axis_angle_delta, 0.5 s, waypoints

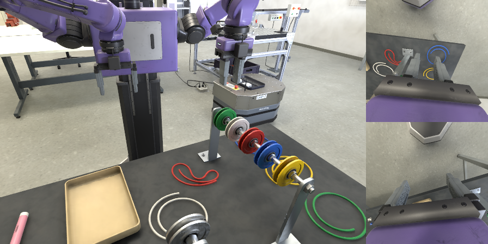R 349 -82 965, 0 0 -100, 0 100 0, 94. L 459 254 1010, 0 0 -100, -11 99 0, 36. Camera 1030 -42 1242, -82 21 -52, 25 97 1

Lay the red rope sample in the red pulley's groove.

right position: 0.0 -0.1 0.0; rotation: 0.98 0.17 -0.08 0.1
left position: 7.9 -12.7 2.1; rotation: 0.00 -0.01 1.00 38.0; gripper: 2.0
